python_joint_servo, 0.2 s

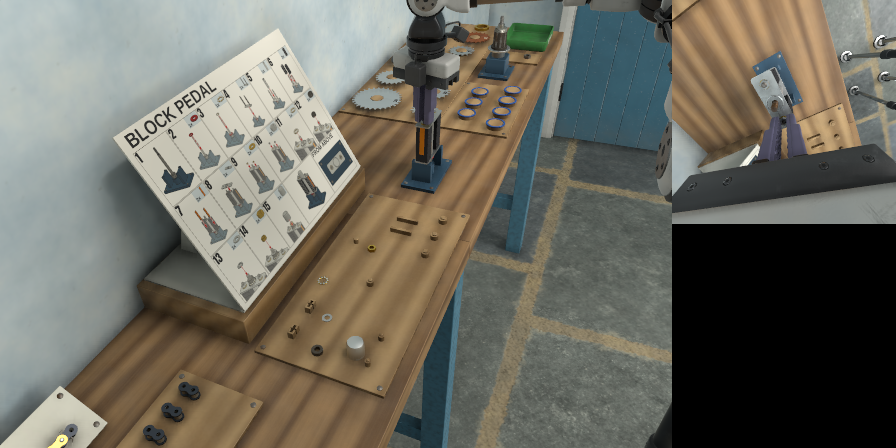R joints 85 102 -92 98 101 -86 116, 667 -301 143, 0 0 -100, -98 22 0, 9. Torso joints 688. Camera 354 623 643, 39 -69 -61, -89 -45 -7
arm.servo_j([1.476, 1.778, -1.613, 1.715, 1.766, -1.499, 2.018])
arm.gripper.move(0.009)
torso.move(0.688)

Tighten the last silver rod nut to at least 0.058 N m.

arm.servo_j([1.473, 1.812, -1.640, 1.714, 1.797, -1.471, 2.474])
arm.gripper.move(0.007)
torso.move(0.687)
